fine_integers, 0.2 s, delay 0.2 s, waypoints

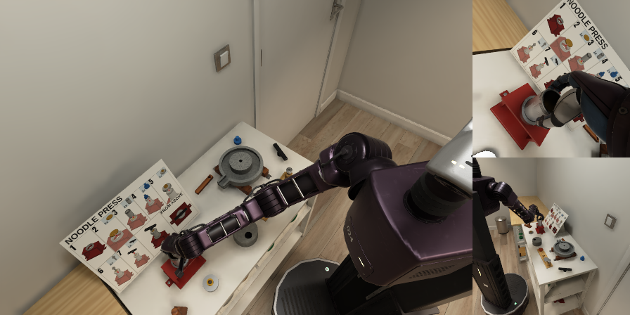R 593 -172 146, 0 0 -100, 83 -56 0, 55, tips 13 5 105, 21 73 106, 5 73 106, -8 34 50, -18 34 45. Base. Camera 371 169 1097, -4 -59 -80, -99 15 -7
59257,-17159,14628,27730,14723,41,5504,1262,515,10479,2074,7286,10553,534,7272,10561,-791,3388,5014,-1819,3359,4469,0,0,0

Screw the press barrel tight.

59203,-17171,14575,19148,24951,-48,5655,1290,402,10474,2039,7451,10543,542,7446,10554,-794,3394,5293,-1817,3359,4711,5,12,8
